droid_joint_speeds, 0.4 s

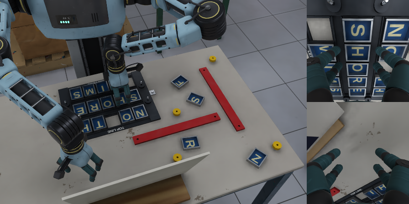R joints 89 2 -101 48 -83 81 -16, 577 -20 66, 0 0 -100, -48 -88 0, 65, tips 19 -41 131, 19 41 131, -19 41 131, -19 -41 131. L joints 96 42 -113 140 78 -74 -71, 280 110 45, 0 0 -100, 98 19 0, 65, tips 19 41 131, 19 -41 131, -19 -40 131, -19 40 131. Torso joints 705. Base. Camera 1016 137 900, -62 8 -78, 13 99 0

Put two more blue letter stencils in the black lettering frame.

[0.00, 0.00, 0.00, -0.01, 0.00, 0.00, -0.01, 0.41, 0.000, 0.000, 0.000, 0.000, 0.000, 0.000, 0.000, 0.000, 0.000, 0.000, 0.000, 0.000, 0.10, -0.01, 0.12, -0.61, 0.35, -0.01, -0.36, 0.41, 0.000, 0.000, 0.000, 0.000, 0.000, 0.000, 0.000, 0.000, 0.000, 0.000, 0.000, 0.000, 0.001, 0.000, 0.000, 0.000]
